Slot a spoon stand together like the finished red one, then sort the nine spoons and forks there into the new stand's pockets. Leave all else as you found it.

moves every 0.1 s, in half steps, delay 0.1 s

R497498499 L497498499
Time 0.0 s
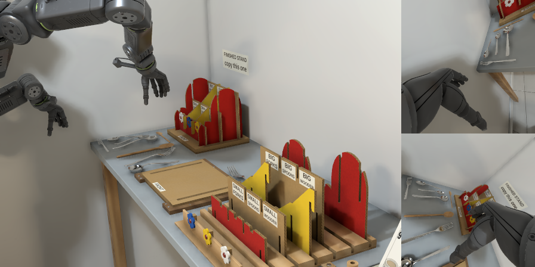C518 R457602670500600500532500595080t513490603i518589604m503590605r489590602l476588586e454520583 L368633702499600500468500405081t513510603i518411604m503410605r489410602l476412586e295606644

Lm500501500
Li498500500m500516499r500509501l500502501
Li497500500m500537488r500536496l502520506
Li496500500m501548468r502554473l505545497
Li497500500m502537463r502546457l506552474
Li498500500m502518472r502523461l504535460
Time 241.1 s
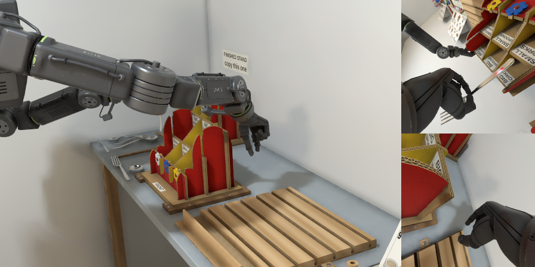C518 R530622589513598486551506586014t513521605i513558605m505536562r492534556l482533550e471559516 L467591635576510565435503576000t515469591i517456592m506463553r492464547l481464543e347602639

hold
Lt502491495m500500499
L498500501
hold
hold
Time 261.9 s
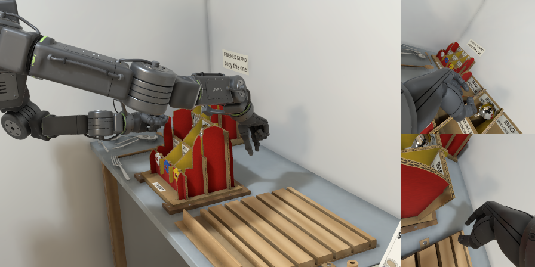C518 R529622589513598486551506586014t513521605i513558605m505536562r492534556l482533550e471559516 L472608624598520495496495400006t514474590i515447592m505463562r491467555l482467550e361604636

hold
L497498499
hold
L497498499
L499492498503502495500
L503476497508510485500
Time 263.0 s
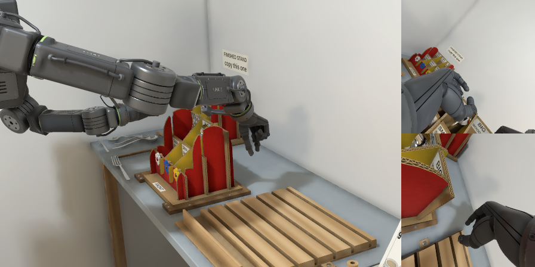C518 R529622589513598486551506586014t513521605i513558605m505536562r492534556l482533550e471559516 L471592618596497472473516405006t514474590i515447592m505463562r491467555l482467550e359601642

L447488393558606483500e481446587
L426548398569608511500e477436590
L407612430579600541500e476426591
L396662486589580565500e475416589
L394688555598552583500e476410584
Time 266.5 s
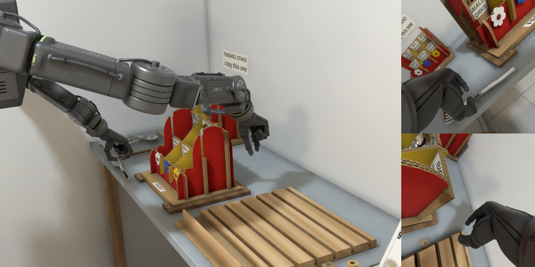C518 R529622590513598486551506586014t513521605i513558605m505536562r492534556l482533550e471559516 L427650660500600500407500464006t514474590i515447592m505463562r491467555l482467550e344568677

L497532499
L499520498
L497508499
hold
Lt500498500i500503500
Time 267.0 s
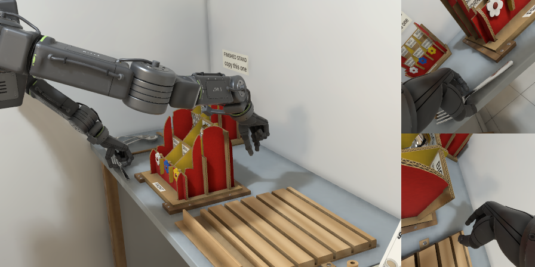C518 R529622590513598486551506586014t513521605i513558605m505536562r492534556l482533550e471559516 L427656660500600500407500464006t514474590i515447592m505463562r491467555l482467550e345572675

Lt500496500i500505500
hold
Lt500497500i500505500
Lt501497500i501505500
Li501505500
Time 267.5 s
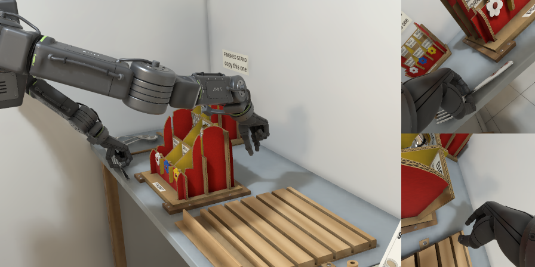C518 R529622590513598486551506586014t513521605i513558605m505536562r492534556l482533550e471559516 L427656660500600500407500464000t514470591i515452592m505463562r491467555l482467550e345572675

Lt500499500
L499500498t500499499i500503498l500500499
Lt501496497i501505496m500500498r500499498l500500498
Lt501493496i501507495m500500497r500500497
Lt501495497i501504497l501500498
Lt500498499i500502499m500500497r500500498l501500498
Lr500500498
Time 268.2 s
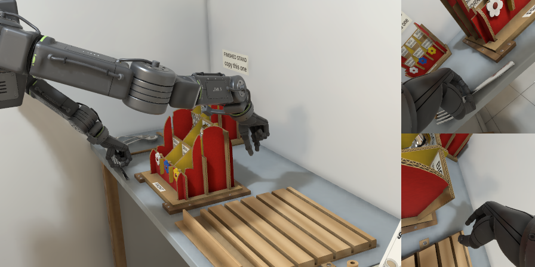C518 R529622590513598486551506586014t513521605i513558605m505536562r492534556l482533550e471559516 L427656660500600500407500464000t515469590i516455591m505463560r491466553l482467549e345572675

Lm500500498r500499498l500500498
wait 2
L499484498
L499468498
L500458500t500496499i500503499l500499500
L497458499
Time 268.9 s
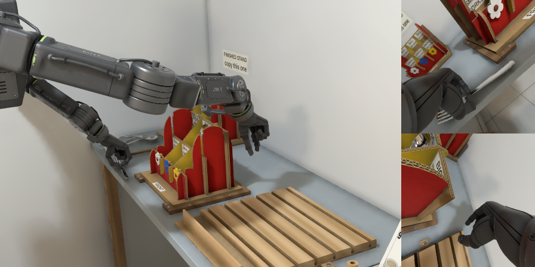C518 R529622590513598486551506586014t513521605i513558605m505536562r492534556l482533550e471559516 L427654660500600500407500464000t515469590i516455591m505463557r491466551l482467546e345571675

L499472498
Lt501495498i501505498
hold
Lt501494497i501506497m500499498r500499499l501500499
Lt501492496i501507496r500499498l501499498
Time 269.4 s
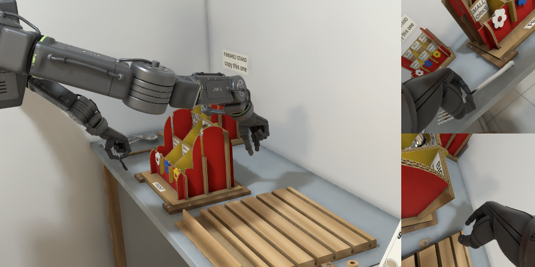C518 R529622590513598486551506586014t513521605i513558605m505536562r492534556l482533550e471559516 L427649660500600500407500463000t515469591i516455592m505463557r491466550l482466546e344567677

hold
Li502508496m500500498r500499498
hold
hold
L501488496509506501500t501491495m500500499r500500499l500500499
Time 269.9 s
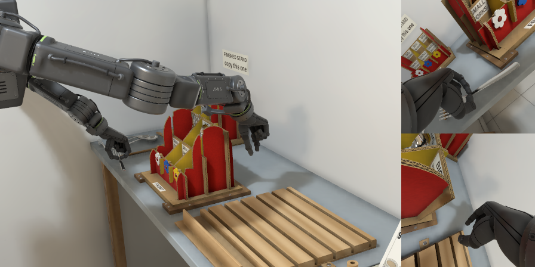C518 R529622590513598486551506586014t513521605i513558605m505536562r492534556l482533550e471559516 L427649660500600500407500463000t515469591i519456592m505462554r492464548l482465544e344567677

L504476492518512502500
L506466487528520503500
L509460484533524504500
L509458484535528505500
L511456484535528505500
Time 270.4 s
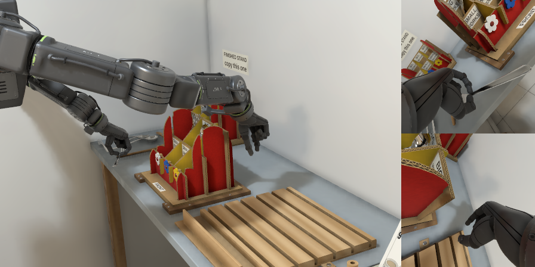C518 R529622590513598486551506586014t513521605i513558605m505536562r492534556l482533550e471559516 L428644659499599514404503473000t515469591i520456592m505463553r492464547l482465543e345567677

L509458484537528504500
L510458486537528502500t502490494i497507495e518498504
L508458487537528502500
L510456486537528502500
L513454487537528502500
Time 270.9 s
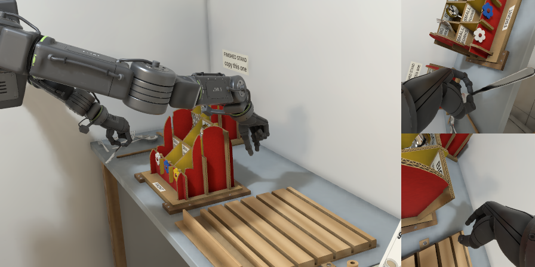C518 R529622590513598486551506586014t513521605i513558605m505536562r492534556l482533550e471559516 L431635657502591541400504496000t514469591i521457592m505463553r492464547l482465543e348567678

L518452490535528499500t504490494i496507495
L521448493534530495500
L524446496535530490500
L527444499534530489500t504490494i498506497
L529442499533530487500
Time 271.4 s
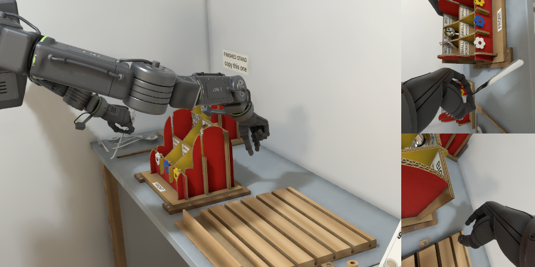C518 R529622590513598486551506586014t513521605i513558605m505536562r492534556l482533550e471559516 L436623656515576563402503519000t515469591i518458590m505463553r492464547l482465543e351566679

L529442499533530487500i499504498
L530442501533530487500
L530444501533530487500
L529444499533530487500i500503499
L529446492531530485500
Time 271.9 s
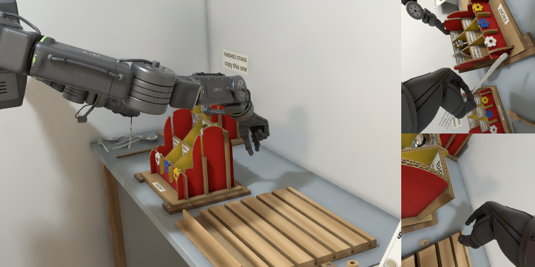C518 R529622590513598486551506586014t513521605i513558605m505536562r492534556l482533550e471559516 L443610657537556574409504542000t517468591i516458590m505463553r492464547l482465543e351563680

L529450486530530483500
L527454474528532482500
L528460463527532480500
L530464452525534479500e516506499
L538468443523532480500e528514495
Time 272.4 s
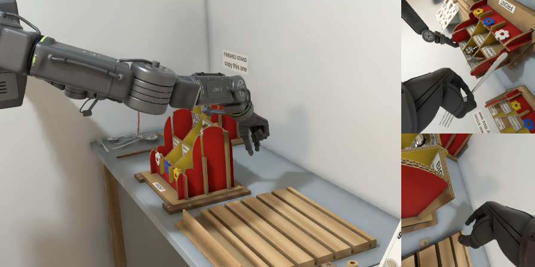C518 R529622590513598486551506586014t513521605i513558605m505536562r492534556l482533550e471559516 L451598653560533573422502563000t517468591i516457591m505463553r492464547l482465543e351561681

L555472431518526484500e552532487
L571476421513518487500e575546477
L568482426t500492494
L556486441503506497500
L532492464
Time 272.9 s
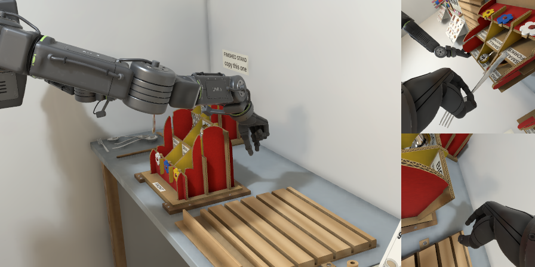C518 R529622590513598486551506586014t513521605i513558605m505536562r492534556l482533550e471558516 L464592639575516565434501576000t517468591i516457591m505463553r492464547l482465543e363568678

hold
hold
hold
hold
hold
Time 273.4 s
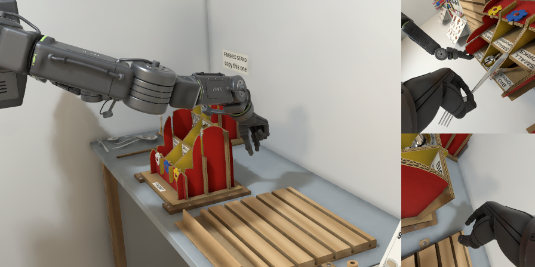C518 R529622590513598486551506586014t513521605i513558605m505536562r492534556l482533550e471558516 L468591634576516564436501576000t517468590i516457591m505463553r492464547l482465543e368571676

hold
L522498509505502496500
L546498523511504494500
L565500535515506493500
L569506536516506492500
L553528518515506493500
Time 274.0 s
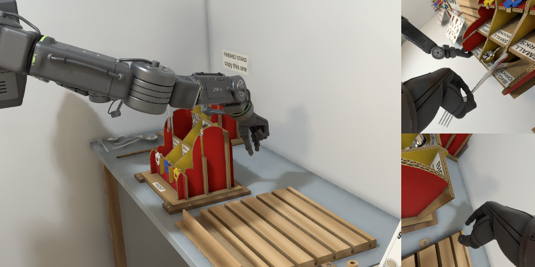C518 R529621590513598486551506586014t513521605i513558605m505536562r492534556l482533550e471558516 L474591637577512563437499577000t517468590i516457591m505463553r492464547l482465543e370571675

L531556498e523530475
L511578482t499492494i500503500e517540469
L502588474502502499500
L497588473
L496582476t500492495i501506497
